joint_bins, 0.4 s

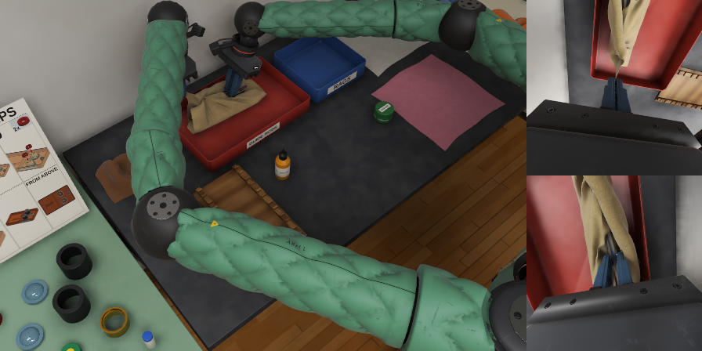R joints 82 12 -88 61 95 -70 -48, 982 98 48, 3 34 -94, 100 6 6, 12. L joints 89 35 -88 72 89 -91 -53, 973 252 142, 0 0 -100, -100 0 0, 1. Torso joints 667. Base. Camera 106 683 1091, 46 -37 -81, -62 -78 0

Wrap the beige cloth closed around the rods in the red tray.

127 123 131 116 129 126 99 14 128 128 128 128 128 128 128 7 128 128 128 128
